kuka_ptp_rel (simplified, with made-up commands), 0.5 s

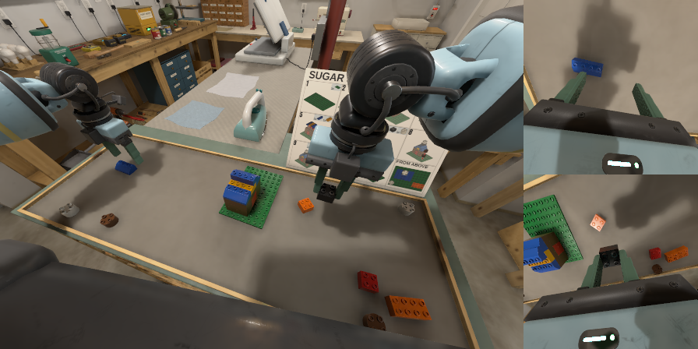R joints 131 29 -90 113 -74 91 96, 412 -81 162, 0 0 -100, -19 -98 0, 31. L joints 122 70 -96 89 -87 91 7, 502 482 81, -1 0 -100, -21 -98 0, 84. Torso joints 418. Base. Head 10 49. Camera 185 13 442, 65 11 -75, 17 -99 0

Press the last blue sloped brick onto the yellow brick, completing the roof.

R: PTP_REL {A1 0.35, A2 -0.04, A3 0.22, A4 0.01, A5 0.22, A6 0.19, A7 0.10}
R: GRIP(0.0)
L: PTP_REL {A1 1.02, A2 0.61, A3 -3.21, A4 -7.51, A5 0.47, A6 -2.09, A7 -8.24}
SET_torso({t1 -2.0})
